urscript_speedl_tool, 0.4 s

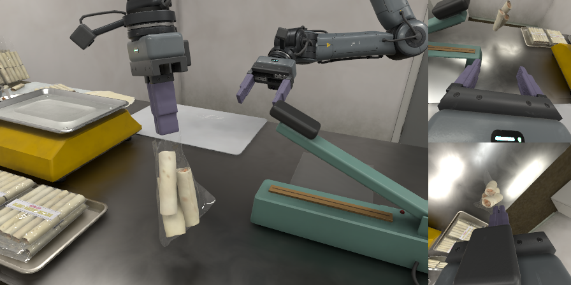R -67 182 438, 13 98 -17, 49 -21 -84, 2. L 105 236 725, -46 50 -73, -85 0 53, 80. Base. Camera 433, 0 43 90, 100 -1 0

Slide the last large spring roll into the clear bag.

speedl(in_tool([0.001, 0.062, 0.019, -0.15, 0.15, -0.49]), a=5) # right
rq_move(255) # right
speedl(in_tool([0.000, 0.000, 0.000, 0.00, 0.00, 0.00]), a=5) # left
rq_move(38) # left
set_base([0.000, 0.000, 0.000])
